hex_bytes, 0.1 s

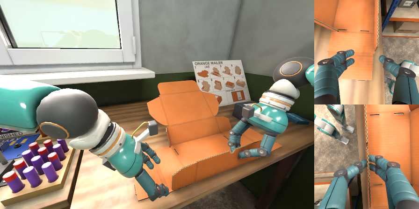R 239 264 261, -34 93 -11, -33 -1 94, 0, tips 0 -5 144, 12 9 146, -12 8 145. L 1 274 202, 54 82 19, 33 0 -94, 58, tips 0 39 146, 12 -37 147, -12 -37 147. Base. Head 9 24. Camera 318, 0 40 92, 100 0 0

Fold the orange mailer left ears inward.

800800800800800800FFF8008008008008008008008008007F79197FF800800800896800800800800800800800800800800800800800800
